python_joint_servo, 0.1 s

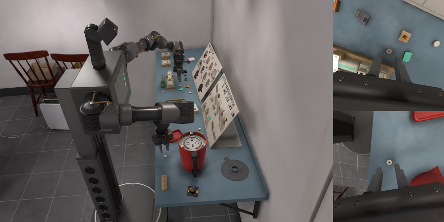R joints 83 -9 -124 113 -62 -18 -91, 310 -9 63, 0 0 -100, 87 50 0, 30. L joints 76 67 -123 46 -50 26 -86, 383 756 62, 0 0 -100, 25 -97 0, 30. Torso joints 833. Base. Camera 473 -1154 1219, -9 79 -61, 100 5 -7
right.servo_j([1.456, -0.161, -2.158, 1.966, -1.073, -0.316, -1.580])
right.gripper.move(0.030)
left.servo_j([1.330, 1.175, -2.151, 0.799, -0.873, 0.446, -1.500])
left.gripper.move(0.030)
torso.move(0.833)
base.move(0.000, 0.000, 0.000)

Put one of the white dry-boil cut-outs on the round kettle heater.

right.servo_j([1.414, -0.155, -2.167, 1.925, -1.073, -0.337, -1.488])
left.servo_j([1.332, 1.177, -2.151, 0.803, -0.874, 0.442, -1.499])
